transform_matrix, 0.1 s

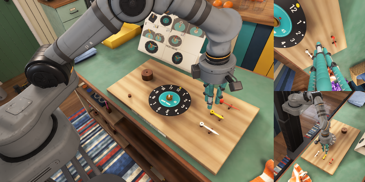R 587 -253 954, 8 -6 -100, 96 27 6, 26. Base. Camera 152 -400 1452, 41 58 -70, 72 -68 -14
matrix: -0.265 0.961 0.076 0.587 0.961 0.270 -0.063 -0.253 -0.081 0.056 -0.995 0.954; gripper: 0.026
base: 0.000 0.000 0.000

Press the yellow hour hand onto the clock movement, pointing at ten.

matrix: -0.444 0.896 0.034 0.592 0.896 0.444 -0.016 -0.261 -0.030 0.023 -0.999 0.945
